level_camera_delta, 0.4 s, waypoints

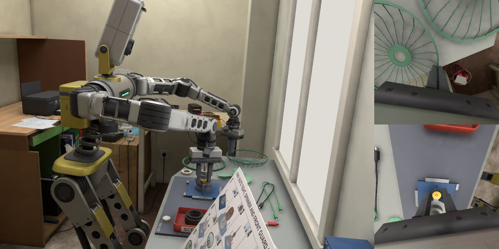R 84 497 1134, 0 100 0, -98 0 -21, 28. L 251 540 1619, 0 100 0, -72 0 70, 2. Base. Camera 579, 1 25 97, 100 -4 0

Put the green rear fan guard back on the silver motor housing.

R498484497500491500500 L499474498500500500498 B500500500
